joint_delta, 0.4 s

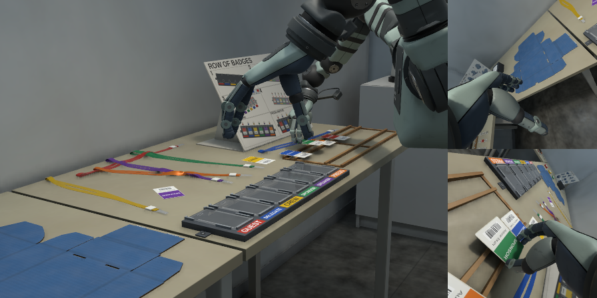R joints 147 59 -35 83 -24 -56 -109, 355 -507 41, -1 1 -100, 40 92 1, 39, tips 12 12 104, 20 63 105, 5 65 105, -9 36 47. L joints 155 2 -86 120 -71 -21 -35, 327 456 271, 0 0 -100, -100 0 0, 81, tips 13 10 103, 18 -89 104, 3 -90 105, -11 -90 102. Torso joints 665. Base. Camera 231 1182 427, 20 -95 -24, -98 -21 -2

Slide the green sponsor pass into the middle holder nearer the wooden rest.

R522432543635544599516485t502514498i500495499m500494499r500500500 L499500501501500501499500
